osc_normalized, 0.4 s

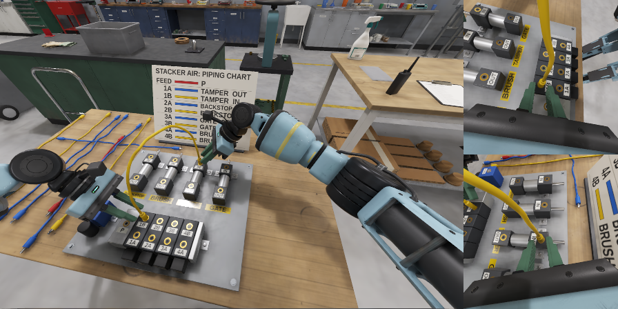R 592 93 72, -6 66 -75, 100 10 1, 22. L 396 256 70, -11 -64 -76, -98 18 -2, 23. Base. Head 0 46. Camera 199 1 493, 69 0 -72, 0 -100 0

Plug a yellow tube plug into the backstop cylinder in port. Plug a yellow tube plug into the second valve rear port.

[-0.254, -0.204, 0.216, -0.209, -0.003, -0.179, 0.59, 0.238, 0.126, 0.121, 0.206, -0.041, -0.133, 0.59, 0.000, 0.000, 0.000, 0.000, 0.000]
